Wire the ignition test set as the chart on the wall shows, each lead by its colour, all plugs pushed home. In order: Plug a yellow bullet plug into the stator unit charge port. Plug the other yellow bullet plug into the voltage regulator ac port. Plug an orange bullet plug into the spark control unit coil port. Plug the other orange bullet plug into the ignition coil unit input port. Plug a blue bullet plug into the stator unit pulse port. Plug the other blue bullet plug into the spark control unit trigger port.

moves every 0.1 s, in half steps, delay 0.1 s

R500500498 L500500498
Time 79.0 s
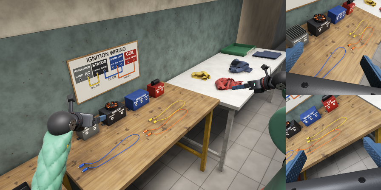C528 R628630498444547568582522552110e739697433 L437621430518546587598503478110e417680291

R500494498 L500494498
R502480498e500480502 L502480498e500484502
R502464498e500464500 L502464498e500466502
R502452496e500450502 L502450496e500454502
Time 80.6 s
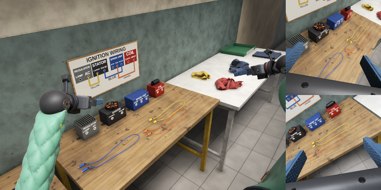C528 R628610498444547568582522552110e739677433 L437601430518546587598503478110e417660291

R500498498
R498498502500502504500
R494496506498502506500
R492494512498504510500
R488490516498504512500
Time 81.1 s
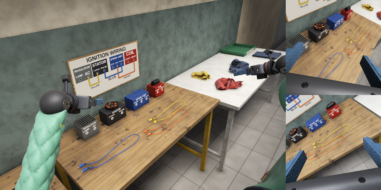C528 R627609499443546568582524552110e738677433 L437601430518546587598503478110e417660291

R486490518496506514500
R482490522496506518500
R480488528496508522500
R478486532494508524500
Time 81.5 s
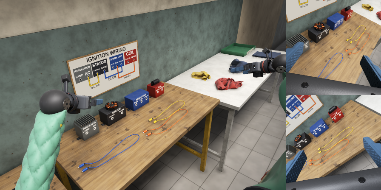C528 R624608503441541570581534548110e737677436 L437600430518546587598503478110e417660291

R474484534494508526500
R470484538492508528500e484494524
R468484542492510532500e484494524
R464482544492508534500e482496524
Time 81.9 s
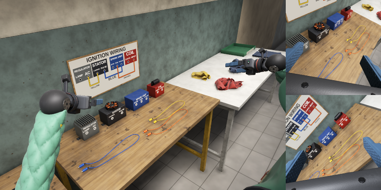C528 R619605511439534572576551541110e734676440 L437601430518546587598503478110e417660291

R462482544492508536500e478500524
R460480544490508536500e476494528
R458482546490506538500e476496528
R454480548490504540500e476492530
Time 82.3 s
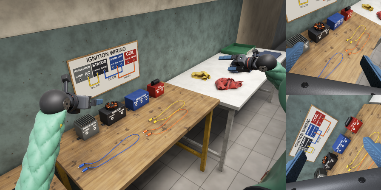C528 R611601521436522574562571532110e730675445 L437601430518546587598503478110e417660291

R452482548490504540500e474492532
R448480546490502540500e472490534
R446482542490500540500e472490532
R444482542490498542500e472486532
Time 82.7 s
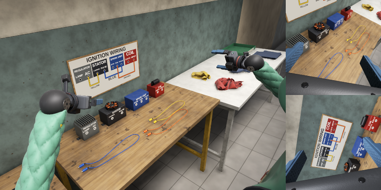C528 R601598533434509574540588525110e725673452 L437601430518546587598503478110e417660291

R444484540488496542500e474486532
R440486538488492542500e472484534
R438488534490488538500e472482534
R436492530490486538500e472480532
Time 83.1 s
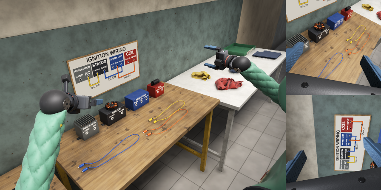C528 R588595542431494572510598518110e719670459 L437601430518546587598503478110e417660291

R434496526488484536500e472478532
R434500520486480534500e472476532
R432504518486478532500e472474532
R432508514486476530500e474472532
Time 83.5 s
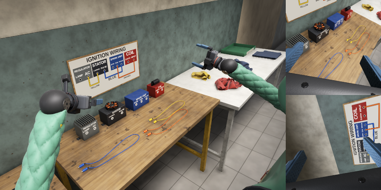C528 R574594549427481565483598509110e714665466 L437600430518546587598503478110e417660291

R434512508486472526500e476468530
R436514504490470520500e474470530
R436508504508470512500e464478530
R434500500534474502500
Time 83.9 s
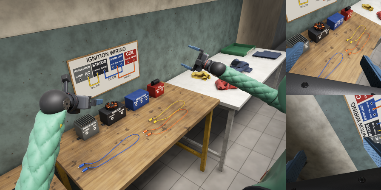C528 R560596552420471553464593495110e709660472 L437600430518546587598503478110e417660291

R436494494558480494500
R440496486572486490500e430520526
R438506482578490488500e424526524
R436522478578490486500e422524522
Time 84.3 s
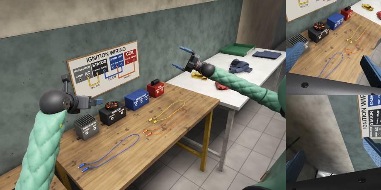C528 R547596552412460527466591524110e697660478 L437601430518546587598503478110e417660291

R434534474576488484500e424518520
R432550472574486480500e420514520
R434560474568484478500e422512518
R434570474566484478500e420508518
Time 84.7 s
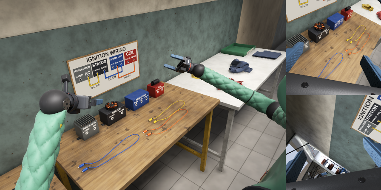C528 R532603548406465498473569567110e682665483 L437601430518546587598503478110e417660291

R440578478564482476500e424504516
R444584480562480476500e424500516
R452586484556480474500e426498514
R456590486552478474500e426496512
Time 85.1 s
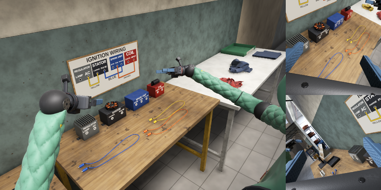C528 R519620544404489474472537588110e667666486 L437601430518546587598503478110e417660291

R462588490548478472500e428494510
R470588492546476472500e430492510
R478582494542476474500e434492508
R484578496536476474500e436492506
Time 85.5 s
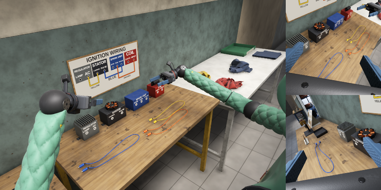C528 R510639542410519460461511592110e653665488 L437601430518546587598503478110e417660291

R488572498532478474500e438490506
R494564500530478474500e442486506
R498558502526478474500e446486504
R500548502522480476500e450486502
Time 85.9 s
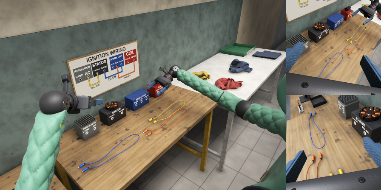C528 R508655542424546453447499585110e642664490 L437601430518546587598503478110e417660291

R504546502520482478500e452492500
R506538502518484480500e458490500
R508532502514484482500e462490500
R508524502512486484500e464490500
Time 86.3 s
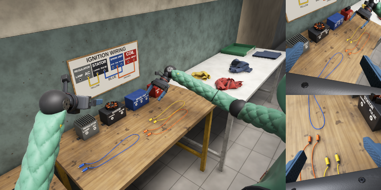C528 R508665543440564452435497576110e633662490 L437601430518546587598503478110e417660291

R506522502510488486500e468490500
R506516502508492490500e474492500
R506510500506494492500e478494500
R506508498504494494500e480496500
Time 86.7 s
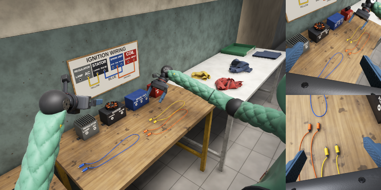C528 R509669543451572451429499570110e628660490 L437601430518546587598503478110e417660291

R504504500502496496500
hold
hold
hold
